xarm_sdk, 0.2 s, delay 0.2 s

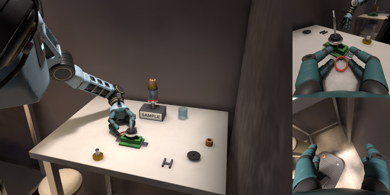R 281 -192 818, 49 38 -78, 46 -88 -14, 112, tips 19 -66 131, 19 66 131, -19 66 131, -19 -66 131. L 354 244 891, -12 -95 -29, -99 12 0, 37, tips 19 27 131, 19 -26 131, -19 -25 131, -19 26 131. Base. Camera 139 -546 1401, 34 84 -42, 93 -38 -2
right.set_servo_cartesian([280.6, -192.5, 817.7, -169.9, -37.6, 21.6])
right.set_gripper_position(850)
right.move_thumb(18.6, -65.8, 131.2)
right.move_index(18.6, 65.7, 131.2)
right.move_middle(-18.6, 65.7, 131.2)
right.move_ring(-18.6, -65.7, 131.2)
left.set_servo_cartesian([354.0, 244.4, 891.0, -179.8, -73.1, -97.2])
left.set_gripper_position(284)
left.move_thumb(18.6, 27.2, 131.1)
left.move_index(18.6, -26.4, 131.1)
left.move_middle(-18.6, -25.4, 131.4)
left.move_ring(-18.6, 26.5, 131.2)
base.move(0.0, 0.0, 0.0)

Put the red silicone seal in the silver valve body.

right.set_servo_cartesian([280.3, -192.3, 817.7, -169.9, -37.6, 21.5])
left.set_servo_cartesian([353.6, 244.7, 888.5, -179.7, -73.0, -97.3])
left.set_gripper_position(350)
left.move_thumb(18.6, 30.9, 131.0)
left.move_index(18.6, -30.5, 131.2)
left.move_middle(-18.6, -30.7, 130.4)
left.move_ring(-18.6, 31.9, 130.2)
base.move(0.1, -0.1, 0.0)
